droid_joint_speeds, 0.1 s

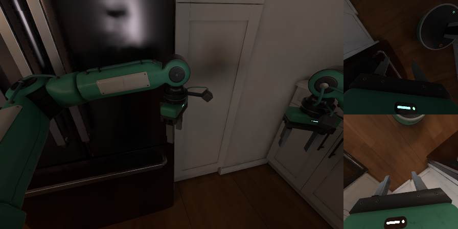R joints 94 43 -77 95 -86 105 -127, 610 -235 1000, 0 1 -100, 0 100 1, 62. L joints 102 37 -85 105 103 -99 155, 542 139 1016, 0 0 -100, -100 9 0, 64. Torso joints 530. Base. Head 17 32. Camera 141 26 1344, 81 25 -53, 29 -96 0

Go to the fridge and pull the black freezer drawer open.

[-0.06, -0.09, -0.12, -0.05, 0.26, -0.40, 0.29, 0.44, -0.01, 0.00, -0.01, 0.01, -0.01, 0.01, 0.00, 0.42, 0.008, 0.000, 0.000, 0.00, 0.00, 0.00]
